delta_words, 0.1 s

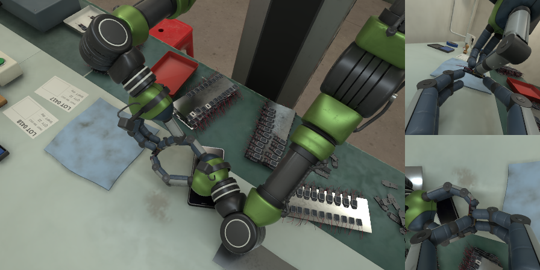R -48 532 307, 13 94 -30, -91 23 35, 3, tips 0 -11 128, 12 8 130, -12 11 131. L -40 546 302, -88 8 46, 44 -23 87, 33, tips 0 27 146, 12 -22 146, -12 -23 147. Camera 621, 7 84 54, 100 -9 0

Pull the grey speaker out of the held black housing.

R right 0 close 3t500502499i500500500m500496498 L down 1 away 2 cw 2 close 1t500498500i500498501m500500500
